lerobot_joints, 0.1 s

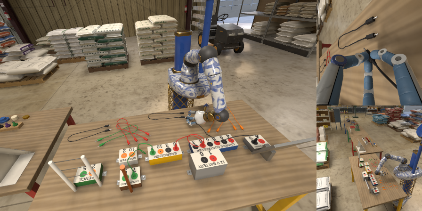R joints 6 62 10 91 -34 81 -9, 388 -101 51, -67 -44 -60, 50 33 -80, 8, tips 0 -9 143, 12 4 145, -13 5 145. Torso joints 581. Base. Camera 1080 -382 714, -80 9 -60, 15 99 -6
{"j1.pos": 6.4, "j2.pos": 62.0, "j3.pos": 10.4, "j4.pos": 90.9, "j5.pos": -33.8, "j6.pos": 81.1, "j7.pos": -8.5, "grip.pos": 5, "thumb_x.pos": 0.0, "thumb_y.pos": -9.2, "thumb_z.pos": 143.3, "index_x.pos": 12.4, "index_y.pos": 4.3, "index_z.pos": 144.6, "middle_x.pos": -12.5, "middle_y.pos": 4.8, "middle_z.pos": 144.8, "t1.pos": 581.0, "forward.pos": 0.0, "left.pos": 0.0, "turn_left.pos": 0.0}

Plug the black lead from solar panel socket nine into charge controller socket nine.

{"j1.pos": 6.4, "j2.pos": 61.8, "j3.pos": 10.4, "j4.pos": 91.0, "j5.pos": -33.8, "j6.pos": 81.0, "j7.pos": -8.7, "grip.pos": 0, "thumb_x.pos": 0.0, "thumb_y.pos": -8.9, "thumb_z.pos": 142.8, "index_x.pos": 4.5, "index_y.pos": 2.4, "index_z.pos": 140.8, "middle_x.pos": -3.7, "middle_y.pos": 3.6, "middle_z.pos": 141.2, "t1.pos": 581.0, "forward.pos": 0.0, "left.pos": 0.0, "turn_left.pos": 0.0}
